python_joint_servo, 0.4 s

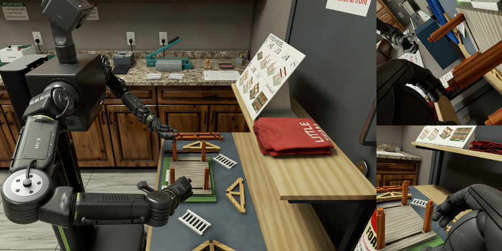R joints 25 76 -44 95 147 -49 -53, 445 -283 209, -14 63 -76, 76 56 33, 34, tips 13 16 105, 20 62 105, 5 63 105, -8 34 56, -18 33 50. L joints -3 55 -43 128 -44 -10 -5, 419 103 182, 98 -13 -17, 13 99 1, 34, tips 12 -16 105, 19 -63 106, 5 -63 105, -8 -34 55, -18 -33 50. Torso joints 749. Base. Camera 481 -918 812, 0 87 -50, 100 0 0
right.servo_j([0.434, 1.323, -0.769, 1.665, 2.564, -0.854, -0.933])
right.gripper.move(0.034)
right.move_thumb(0.013, 0.016, 0.105)
right.move_index(0.020, 0.062, 0.105)
right.move_middle(0.005, 0.063, 0.105)
right.move_ring(-0.008, 0.034, 0.056)
right.move_little(-0.018, 0.033, 0.050)
left.servo_j([-0.045, 0.952, -0.751, 2.239, -0.769, -0.175, -0.083])
left.gripper.move(0.034)
left.move_thumb(0.012, -0.016, 0.105)
left.move_index(0.019, -0.063, 0.106)
left.move_middle(0.005, -0.063, 0.105)
left.move_ring(-0.008, -0.034, 0.055)
left.move_little(-0.018, -0.033, 0.050)
torso.move(0.749)
base.move(0.000, 0.000, 0.000)

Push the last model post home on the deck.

right.move_index(0.019, 0.063, 0.105)
right.move_ring(-0.008, 0.034, 0.055)
left.servo_j([-0.121, 0.893, -0.678, 2.196, -0.826, -0.107, -0.079])
left.gripper.move(0.035)
left.move_thumb(0.012, -0.017, 0.105)
left.move_index(0.019, -0.063, 0.105)
left.move_ring(-0.008, -0.034, 0.056)
